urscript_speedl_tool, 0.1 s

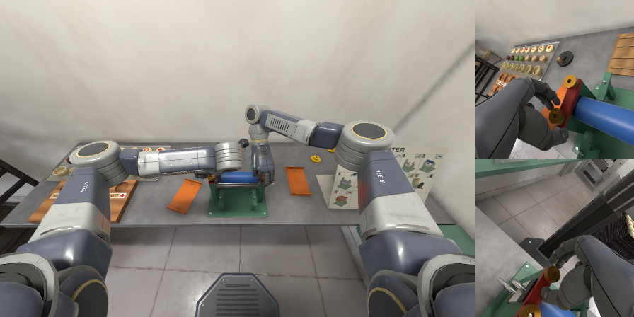R 102 506 359, 0 100 0, 18 0 -98, 40, tips 15 19 124, 24 75 125, 6 75 126, -10 40 66, -21 39 60. L -101 506 356, 0 100 0, 77 0 -64, 40, tips 15 -20 125, 24 -75 125, 6 -74 125, -10 -40 66, -21 -39 60. Base. Head 0 48. Camera 1528, 0 75 67, 100 0 0

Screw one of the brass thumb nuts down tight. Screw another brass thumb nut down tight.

speedl(in_tool([0.000, 0.000, 0.000, 0.00, 0.00, 0.00]), a=5) # right
rq_move(157) # right
set_thumb([-0.005, 0.030, 0.003]) # right
set_index([0.001, -0.036, -0.001]) # right
set_middle([0.000, -0.042, 0.000]) # right
set_ring([0.000, 0.000, 0.000]) # right
set_little([0.000, 0.000, 0.000]) # right
speedl(in_tool([0.000, 0.000, 0.000, 0.00, 0.00, 0.00]), a=5) # left
rq_move(160) # left
set_thumb([-0.001, -0.039, 0.000]) # left
set_index([-0.005, 0.027, 0.001]) # left
set_middle([0.003, 0.043, -0.001]) # left
set_ring([0.000, 0.000, 0.000]) # left
set_little([0.000, 0.000, 0.000]) # left
set_base([0.000, 0.000, 0.00])
set_head([0.00, 0.00])
